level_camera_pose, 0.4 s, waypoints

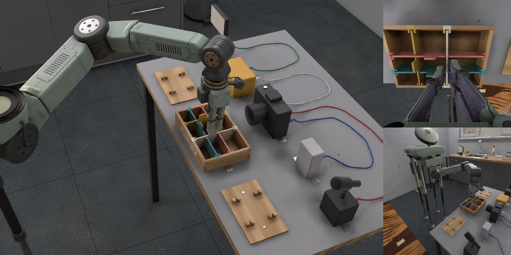R 76 935 966, 0 100 0, 38 0 -92, 12. Camera 1029, 1 70 71, 100 -2 0
R519734491500600500538500408012

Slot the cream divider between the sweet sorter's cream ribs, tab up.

R519715491500600500538500408058
